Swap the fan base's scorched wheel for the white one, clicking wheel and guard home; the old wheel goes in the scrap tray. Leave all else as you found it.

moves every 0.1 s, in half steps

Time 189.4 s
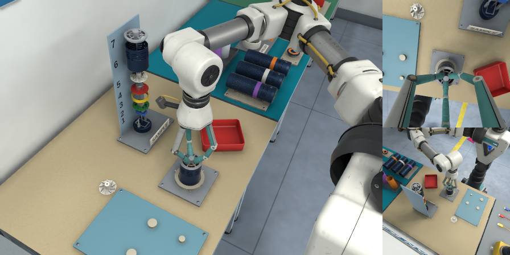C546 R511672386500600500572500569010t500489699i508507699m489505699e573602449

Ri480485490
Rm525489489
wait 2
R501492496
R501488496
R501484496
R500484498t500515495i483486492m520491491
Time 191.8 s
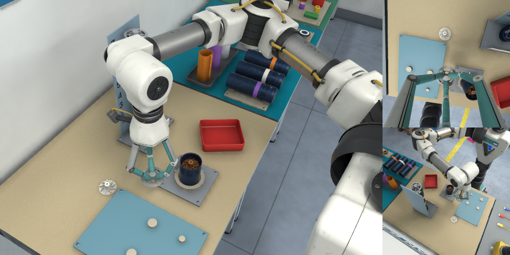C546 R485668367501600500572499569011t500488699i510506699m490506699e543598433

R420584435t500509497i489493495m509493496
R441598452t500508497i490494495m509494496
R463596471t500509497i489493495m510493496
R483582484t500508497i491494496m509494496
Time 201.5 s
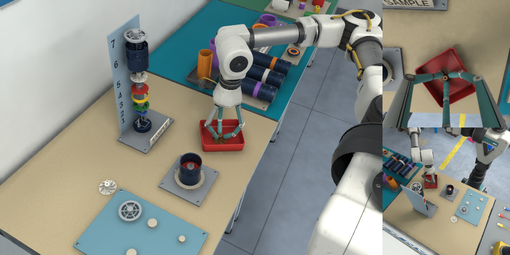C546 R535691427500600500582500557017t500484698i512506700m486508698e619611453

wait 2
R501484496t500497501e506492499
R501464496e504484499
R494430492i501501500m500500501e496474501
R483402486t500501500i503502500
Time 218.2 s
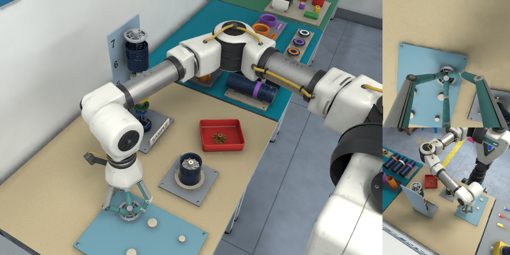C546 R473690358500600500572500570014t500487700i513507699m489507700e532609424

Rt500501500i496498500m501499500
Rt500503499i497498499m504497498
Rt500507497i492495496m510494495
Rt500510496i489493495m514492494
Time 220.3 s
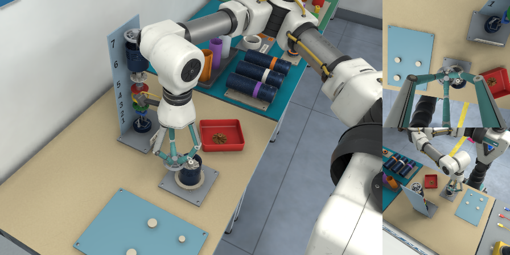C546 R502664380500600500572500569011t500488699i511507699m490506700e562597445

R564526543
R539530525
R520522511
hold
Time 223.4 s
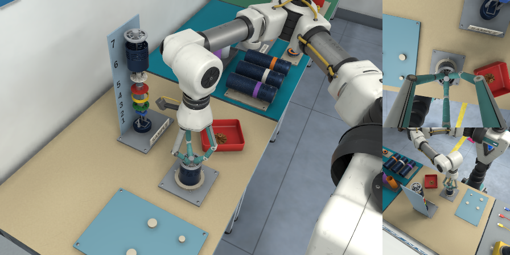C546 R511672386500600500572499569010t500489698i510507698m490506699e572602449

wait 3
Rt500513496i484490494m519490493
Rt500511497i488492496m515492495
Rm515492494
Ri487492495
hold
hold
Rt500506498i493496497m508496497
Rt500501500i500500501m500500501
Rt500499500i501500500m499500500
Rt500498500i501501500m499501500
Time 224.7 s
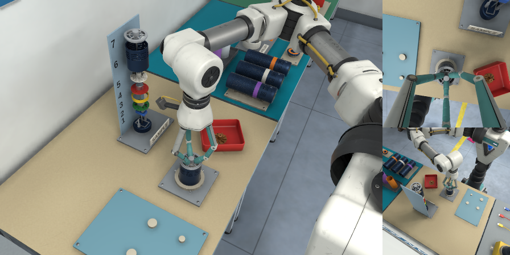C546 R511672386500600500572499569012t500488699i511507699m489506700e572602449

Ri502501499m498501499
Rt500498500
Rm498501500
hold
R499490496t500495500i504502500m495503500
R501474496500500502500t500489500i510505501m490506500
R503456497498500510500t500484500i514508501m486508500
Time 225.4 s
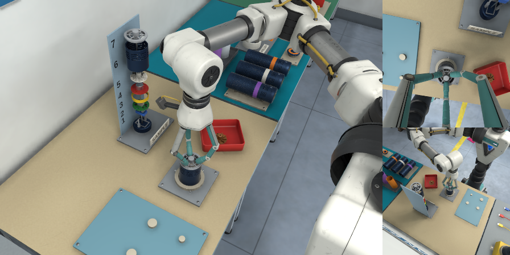C546 R511671386500600500572500569027t500480699i517510699m482510699e572602449

R506442499493500523500t500482500i516509500m485509500
R512436501488500534500t500482500i516509500m485509500
R516434503486500542500t500483500i516509500m485509500e625494528
R520436504486500546500t500487500i512507500m487507500
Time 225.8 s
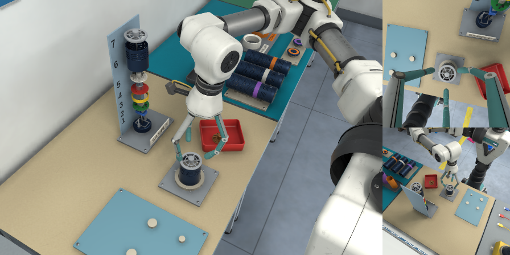C546 R511662386486599496571513569073t500456699i537522699m463521699e583600452

R521440505486500546500
R522446503486500546500
R521452505486500546500m499501500
R521458505483500547500
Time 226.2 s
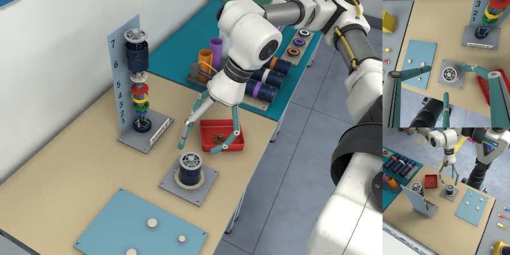C546 R513653387462592488565536567089t500449699i544525699m455525699e605601454

R523464505483500547500
R525466506483500547500
R525468506486500546500
R525468506486500546500
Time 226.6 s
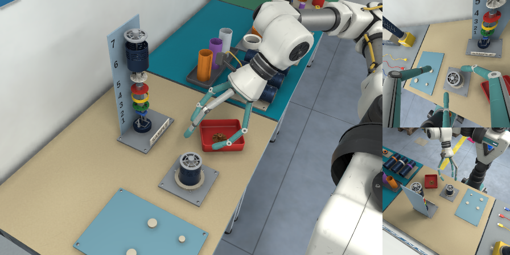C546 R515647388440578481553557563089t500449699i544525699m456526699e630606450

R524472503486500542500
R520478504490500535500
R512484501
R504492499
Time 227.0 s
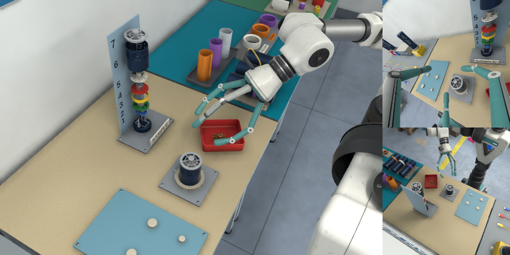C546 R518643389426563477541569559089t500449699i544525699m456526699e651607442

hold
hold
hold
hold
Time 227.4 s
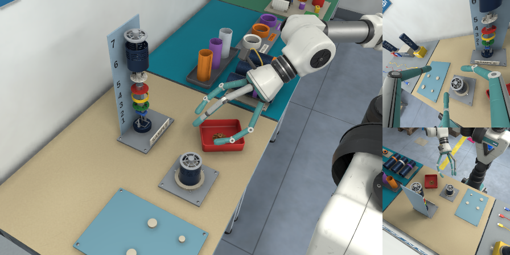C546 R518642389425562476540570559089t500449699i544525699m456526699e652607441

hold
hold
hold
hold
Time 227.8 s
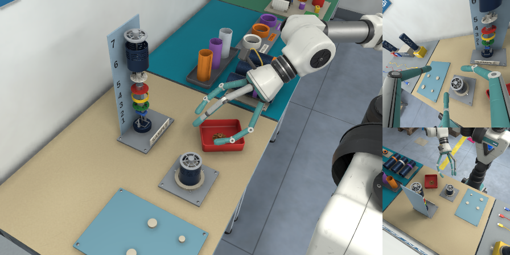C546 R518642389425562476540570559089t500449699i544525699m456526699e652607441

hold
hold
hold
hold
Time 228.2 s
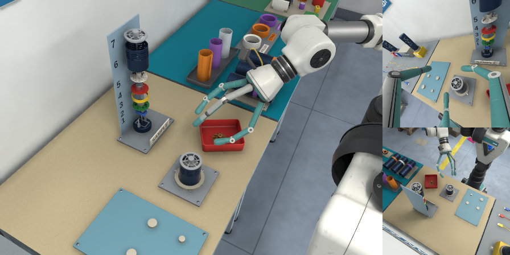C546 R518642389425562476540570559089t500449699i544525699m456526699e652607441

done
